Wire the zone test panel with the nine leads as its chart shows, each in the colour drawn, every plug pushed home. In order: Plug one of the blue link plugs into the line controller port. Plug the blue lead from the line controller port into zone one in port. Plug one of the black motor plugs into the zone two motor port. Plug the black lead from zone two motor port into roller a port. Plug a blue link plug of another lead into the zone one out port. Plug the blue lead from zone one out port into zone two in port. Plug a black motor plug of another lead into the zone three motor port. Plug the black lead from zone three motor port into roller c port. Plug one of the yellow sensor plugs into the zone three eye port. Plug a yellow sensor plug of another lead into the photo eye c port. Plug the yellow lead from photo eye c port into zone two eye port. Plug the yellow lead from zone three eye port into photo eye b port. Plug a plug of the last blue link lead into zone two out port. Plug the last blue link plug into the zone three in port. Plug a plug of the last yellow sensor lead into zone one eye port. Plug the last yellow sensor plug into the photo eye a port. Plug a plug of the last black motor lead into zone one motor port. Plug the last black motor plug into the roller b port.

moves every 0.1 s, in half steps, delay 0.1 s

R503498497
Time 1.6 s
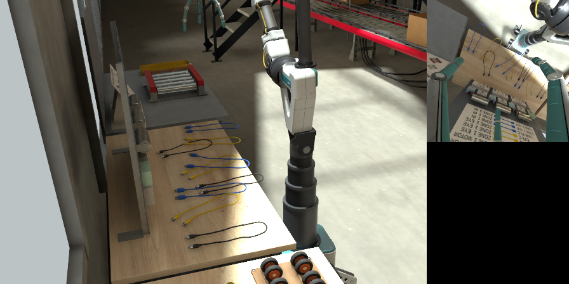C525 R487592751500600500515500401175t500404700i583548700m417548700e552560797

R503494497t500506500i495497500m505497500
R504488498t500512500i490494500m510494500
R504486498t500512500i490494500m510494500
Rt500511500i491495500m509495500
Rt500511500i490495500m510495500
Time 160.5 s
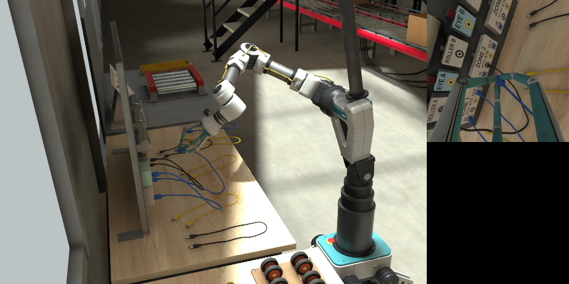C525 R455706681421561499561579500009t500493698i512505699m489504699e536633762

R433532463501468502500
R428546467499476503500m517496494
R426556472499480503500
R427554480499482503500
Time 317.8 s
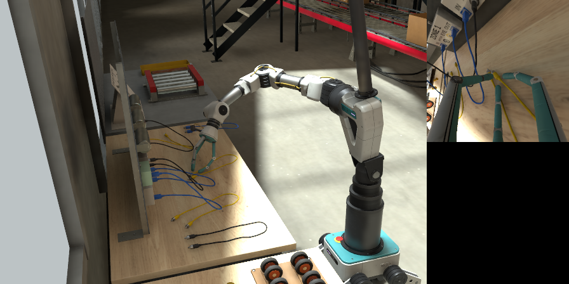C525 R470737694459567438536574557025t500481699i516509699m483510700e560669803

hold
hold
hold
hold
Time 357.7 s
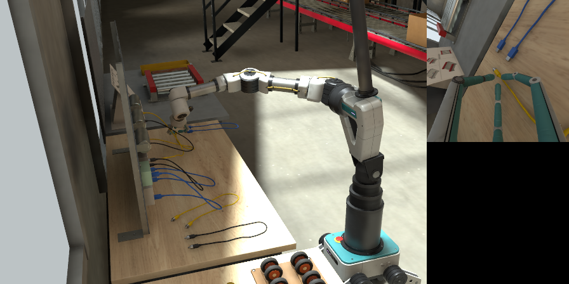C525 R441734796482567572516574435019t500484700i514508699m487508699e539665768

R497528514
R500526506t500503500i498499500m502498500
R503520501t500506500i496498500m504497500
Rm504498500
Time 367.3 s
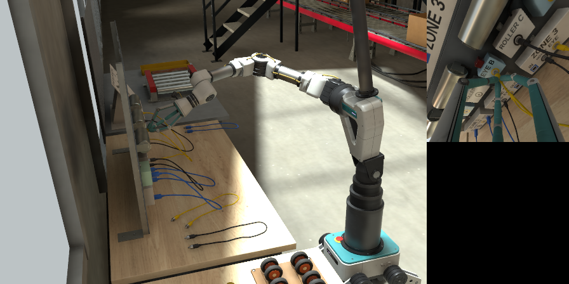C525 R423690708414541470538591516003t500496697i509507699m493505700e552651789

R479486496
hold
R482494494
Ri492494498m513494496
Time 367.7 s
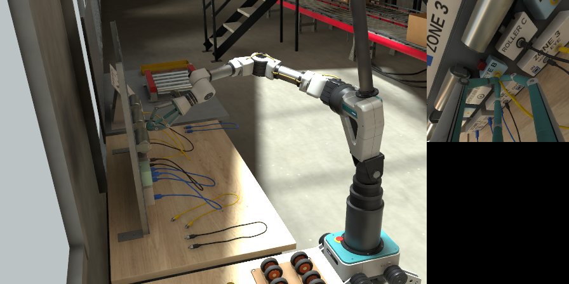C525 R422689708414541470538591516003t500497697i509507699m492504700e552650788

Ri492494497
Rm513493495
Ri491493497
R494496496i495496499m506496498
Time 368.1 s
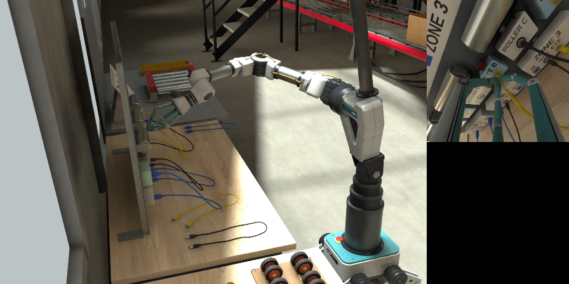C525 R422689708414541470538591516003t500497697i509508699m492505700e552650788

R499496498i500500501m500500501
R504498498t500499500i501500500m499500500
R509498501t500498500i502500500m498500500
R518494501t500497500i503500500m498501500
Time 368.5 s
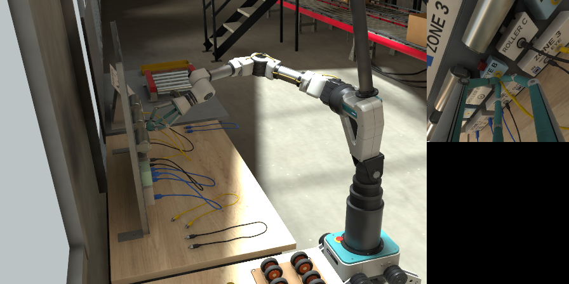C525 R422688708414540470537591516005t500497697i509509699m491506700e552650789

R529482503t500496500i503501500m497502500
R539462506t500489501i508504500m492505499
R540440507t500488502i506502500m493503499
R541420516t500491502i503500501m496502500e530474525
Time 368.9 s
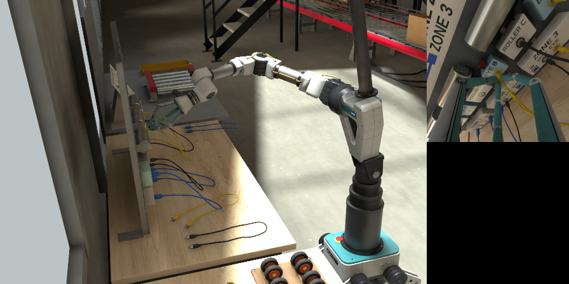C525 R426685709413540470537592516019t500488698i515511699m485509700e555649792

R544404529t500496501
R550420553501502497500
R554458584501502493500i500499500
R554506605502504488500
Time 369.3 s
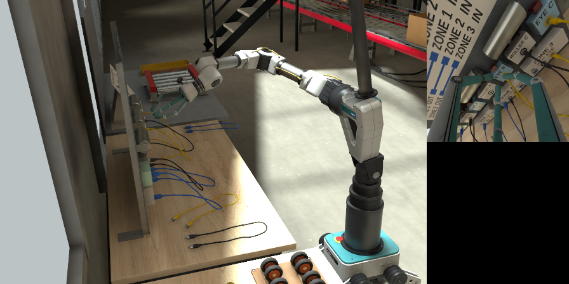C525 R433672715413540470537591516025t500482699i516510700m483510700e562646799

R550538616504504488500t500499501
R548554617504504488500e562546567
R547558615502504488500e565548564
R547560615502504488500e568550561
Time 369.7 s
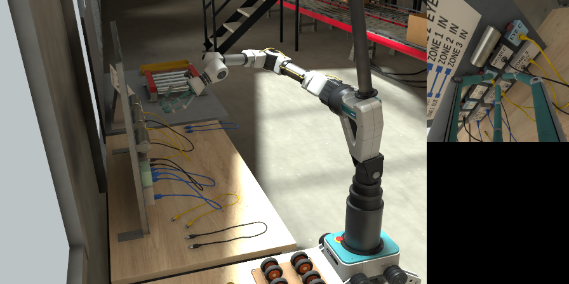C525 R441678734416547473544588516026t500480700i517510700m483510700e573653811

R547562615502504488500e568550554
R547564615504504488500
R547562615504506488500
R548560617503506490500
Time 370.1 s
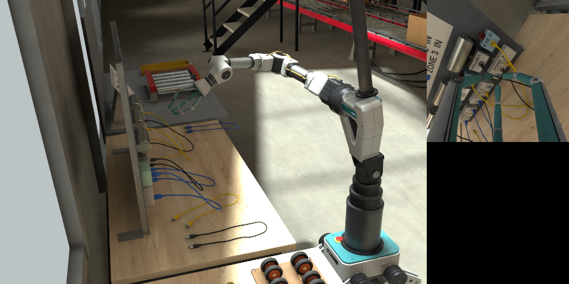C525 R448689754418552476550585516026t500480700i517510700m483510700e584661820

R547560615503506490500
R548560617502504488500
R547560615504504488500
R546562617504504488500
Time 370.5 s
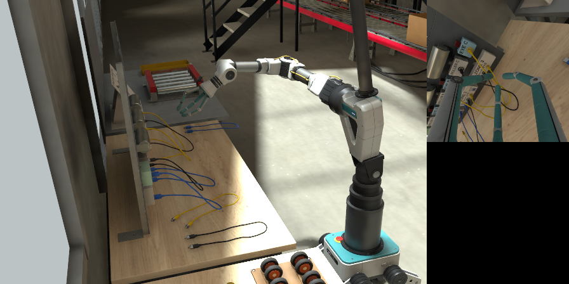C525 R456700774421558479555582515026t500480700i517510700m483510700e596670826

R545560616503504490500
R547562615502504488500
R546562613502506488500
R542564602502506488500
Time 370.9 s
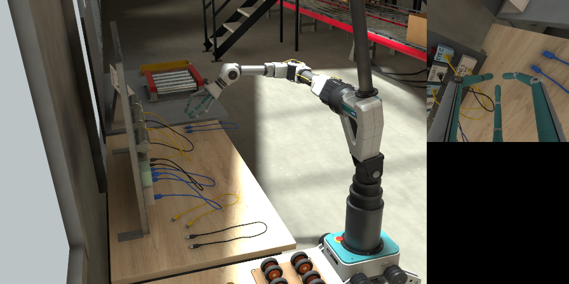C525 R463711794424563481561578515026t500480700i517510700m483510700e606675829

R536566587503504492500e532524504
R526568563502502495500e523522504
R516570534
R508558514
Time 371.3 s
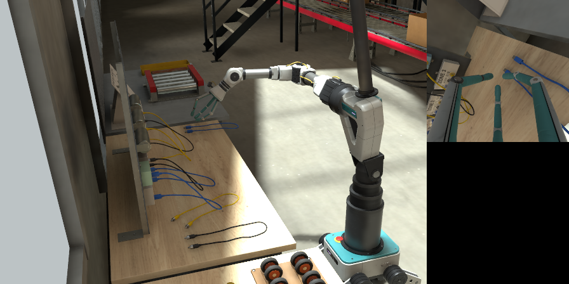C525 R468723808427566483565575515026t500480700i517510700m483510700e611679830

R505536502
R504514498
hold
hold
